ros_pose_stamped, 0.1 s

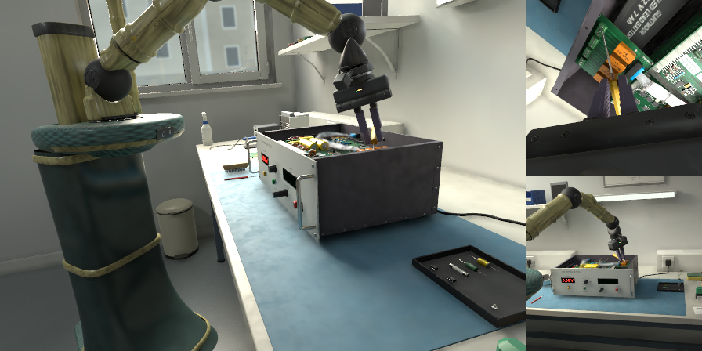R 715 162 184, 25 4 -97, -96 -10 -25, 14. Camera 855 -537 307, -51 82 -27, 86 51 -8
pose: {position: {x: 0.7146, y: 0.1619, z: 0.1839}, orientation: {x: -0.738, y: 0.663, z: -0.080, w: 0.099}}
gripper: {position: 0.0142}

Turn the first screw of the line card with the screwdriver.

pose: {position: {x: 0.7047, y: 0.1590, z: 0.1844}, orientation: {x: -0.783, y: 0.609, z: -0.075, w: 0.102}}
gripper: {position: 0.0002}
